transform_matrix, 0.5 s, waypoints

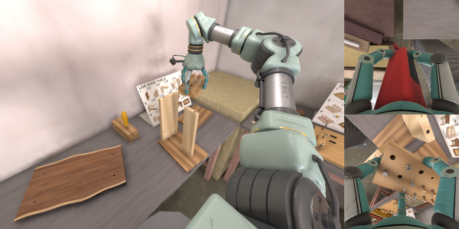R 457 -543 1247, 0 2 -100, 32 -95 -1, 97, tips 0 -54 147, 49 29 147, -50 30 147. L 386 430 1279, 0 0 -100, 50 -87 0, 39, tips 0 25 145, 22 -15 146, -28 -12 145. Base. Head -44 38. Camera 89 -61 1545, 57 -55 -61, -69 -72 0
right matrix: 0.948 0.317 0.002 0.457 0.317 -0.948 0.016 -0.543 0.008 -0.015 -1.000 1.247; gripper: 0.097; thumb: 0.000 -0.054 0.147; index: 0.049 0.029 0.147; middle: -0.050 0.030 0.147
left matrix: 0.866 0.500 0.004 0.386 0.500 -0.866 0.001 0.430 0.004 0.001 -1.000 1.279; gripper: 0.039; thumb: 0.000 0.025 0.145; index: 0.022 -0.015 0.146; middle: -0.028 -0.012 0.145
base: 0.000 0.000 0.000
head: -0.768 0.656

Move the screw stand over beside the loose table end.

right matrix: 0.994 0.107 -0.004 0.413 0.107 -0.994 0.000 -0.647 -0.004 -0.001 -1.000 1.075; gripper: 0.082; thumb: 0.000 -0.037 0.145; index: 0.007 0.015 0.137; middle: -0.006 0.016 0.137
left matrix: 0.866 0.500 0.005 0.386 0.500 -0.866 0.002 0.429 0.005 0.001 -1.000 1.281; gripper: 0.025; thumb: -0.001 -0.008 0.125; index: -0.017 0.007 0.116; middle: 0.017 0.013 0.111
